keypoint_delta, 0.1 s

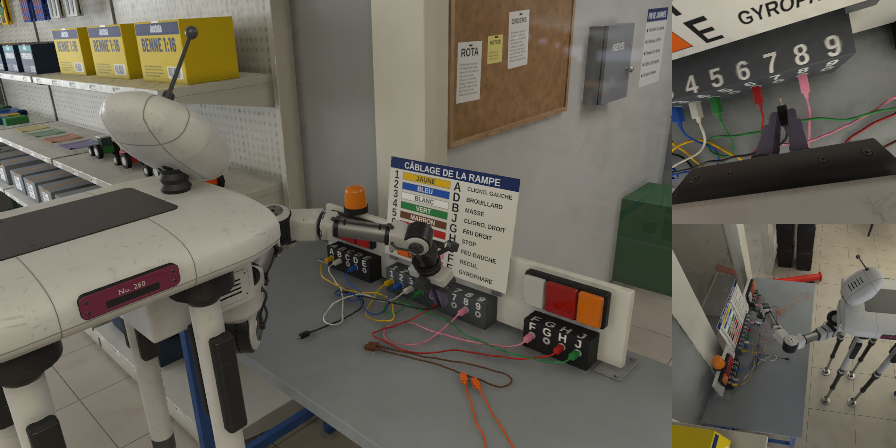R 233 721 1312, 29 92 27, 67 1 -74, 12. Base. Camera 800, -2 35 94, 100 6 0

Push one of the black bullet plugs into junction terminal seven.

R508525508509500491493500509 B500500500
